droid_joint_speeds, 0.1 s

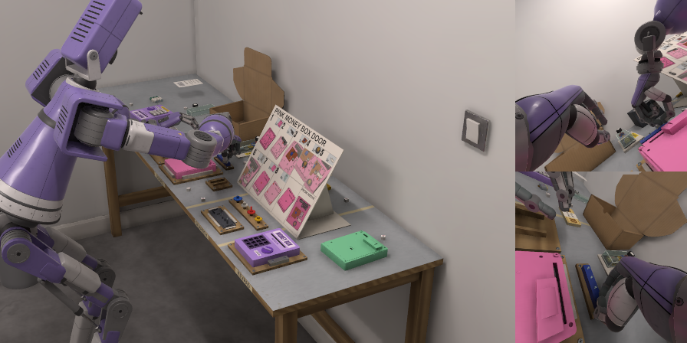R joints 99 14 -82 73 59 -50 18, 601 76 21, 0 0 -100, 71 71 0, 0, tips 17 38 106, 19 52 108, 7 44 69, -10 41 62. L joints 75 71 -88 122 -62 -53 124, 524 207 100, 80 -19 -57, -56 13 -82, 11, tips 15 -34 125, 21 -60 125, 1 -61 127, -13 -60 122. Torso joints 375. Base. Camera -345 -2072 1122, 40 81 -44, 90 -45 0

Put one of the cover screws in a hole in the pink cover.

[0.07, 0.03, 0.04, 0.11, 0.03, -0.11, 0.04, 1.00, 0.000, 0.000, 0.000, 0.000, 0.000, 0.000, 0.000, 0.000, 0.000, 0.000, 0.000, 0.000, 0.00, 0.00, 0.00, 0.00, 0.00, 0.00, 0.00, 0.88, 0.000, 0.000, 0.000, 0.000, 0.000, 0.000, 0.000, 0.000, 0.000, 0.000, 0.000, 0.000, 0.000, 0.000, 0.000, 0.00]
